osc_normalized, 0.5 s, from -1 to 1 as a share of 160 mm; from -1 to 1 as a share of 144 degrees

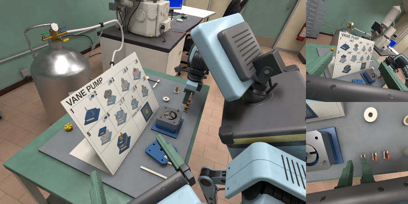R 377 -123 94, 10 3 -99, 6 -100 -2, 19. L 388 417 331, 71 -68 -16, -62 -72 32, 110. Base. Camera 312 562 588, 25 -74 -62, -92 -38 9

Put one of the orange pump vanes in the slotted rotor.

[-0.037, -0.093, -0.147, -0.007, 0.031, -0.026, 0.65, 0.000, 0.000, 0.000, 0.000, 0.000, 0.000, -1.00, 0.000, 0.000, 0.000]
